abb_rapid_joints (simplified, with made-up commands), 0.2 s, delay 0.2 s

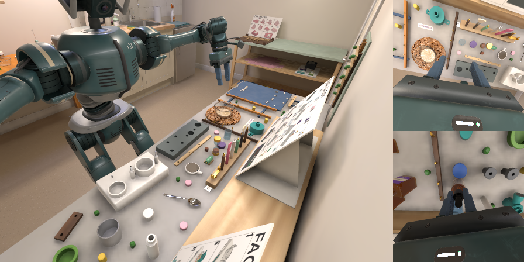R joints 83 61 -93 48 -87 81 -28, 499 -578 83, -1 0 -100, -25 97 0, 22. L joints 108 73 -86 122 -86 95 -130, 406 304 275, 27 0 -96, 1 -100 0, 60. Torso joints 364. Base. Camera 770 -457 605, -44 68 -59, 82 57 4
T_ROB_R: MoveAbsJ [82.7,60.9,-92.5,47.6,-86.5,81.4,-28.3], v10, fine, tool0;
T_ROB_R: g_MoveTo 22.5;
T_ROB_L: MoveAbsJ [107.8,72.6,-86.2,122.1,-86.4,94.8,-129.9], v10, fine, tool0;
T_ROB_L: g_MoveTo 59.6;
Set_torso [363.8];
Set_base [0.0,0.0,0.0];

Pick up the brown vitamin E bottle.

T_ROB_R: MoveAbsJ [87.3,61.6,-95.0,48.7,-85.9,84.0,-27.8], v150, fine, tool0;
T_ROB_R: g_MoveTo 0.0;
T_ROB_L: MoveAbsJ [107.2,72.4,-86.0,122.1,-85.0,93.9,-122.3], v40, fine, tool0;
Set_torso [364.6];
Set_base [-0.1,0.0,0.0];
